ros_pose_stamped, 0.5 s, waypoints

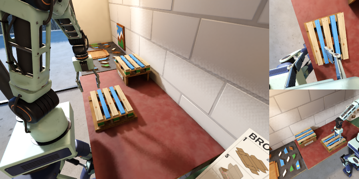R 217 234 197, 0 1 -100, 100 0 0, 83. Base. Camera 219 -451 630, 31 75 -59, 92 -39 -1
pose: {position: {x: 0.2167, y: 0.2343, z: 0.1972}, orientation: {x: -0.708, y: -0.706, z: -0.007, w: 0.003}}
gripper: {position: 0.0833}
base: {forward: 0.0000, left: 0.0000, turn_left: 0.000}

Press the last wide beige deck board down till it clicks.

pose: {position: {x: 0.2138, y: 0.2310, z: 0.2121}, orientation: {x: -0.708, y: -0.706, z: -0.003, w: 0.002}}
gripper: {position: 0.1375}
base: {forward: 0.0000, left: 0.0002, turn_left: 0.000}
